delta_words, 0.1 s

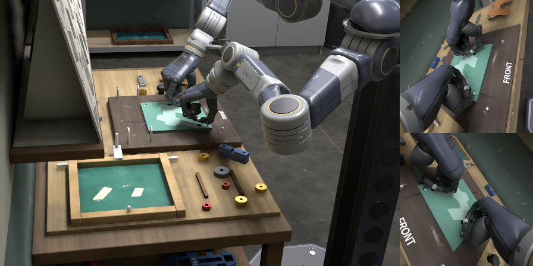R -21 682 1503, 0 100 -1, -74 0 -67, 1, tips 18 34 106, 19 57 108, 7 44 64, -10 42 58, -22 41 52. L 30 684 1390, 0 100 -1, 84 0 -54, 1, tips 18 -34 106, 18 -57 108, 7 -45 64, -10 -42 57, -22 -41 52. Base. Camera 727, 2 46 89, 100 -5 0

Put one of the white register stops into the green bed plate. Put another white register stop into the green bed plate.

R down 2 tipaway 0 close 1t500503499i501496498m500500500r500499501l500500500 L down 1 near 1 tipaway 0 close 1t500497498i501504498m500500500r500500500l500500500 B500500500
